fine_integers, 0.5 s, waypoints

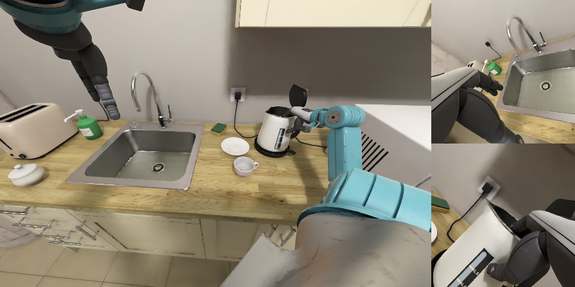R 327 -639 166, 38 -15 -91, 78 -48 41, 28, tips 15 25 124, 21 69 125, 4 68 125. L 467 -71 387, 0 0 -100, -100 0 0, 96, tips 15 12 123, 21 -106 124, 4 -106 125. Camera 126 -56 500, 59 -51 -63, -66 -76 0
32708,-63893,16611,24246,13710,3741,2847,1519,2489,12413,2107,6859,12548,417,6813,12538,46715,-7138,38679,22221,-22203,1,9600,1518,1195,12311,2119,-10565,12424,408,-10619,12530

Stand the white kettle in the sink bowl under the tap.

32671,-63906,16602,24245,13708,3742,1570,1519,2989,12413,2105,6008,12554,418,6060,12545,46710,-7147,38675,22220,-22203,1,9600,1518,1195,12311,2119,-10565,12424,409,-10619,12530
